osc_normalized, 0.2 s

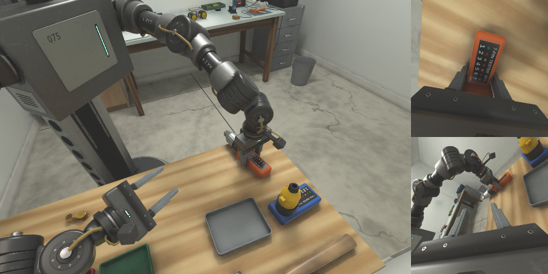R 518 -218 162, 26 95 -16, 68 -30 -67, 50. L 664 42 18, 0 1 -100, -56 -83 -1, 52. Camera 733 -404 554, -33 63 -70, 91 40 -7

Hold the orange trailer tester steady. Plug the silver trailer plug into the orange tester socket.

[0.000, 0.000, 0.000, 0.000, 0.000, 0.000, 0.09, 0.005, -0.002, -0.002, 0.000, 0.000, 0.000, -0.34]
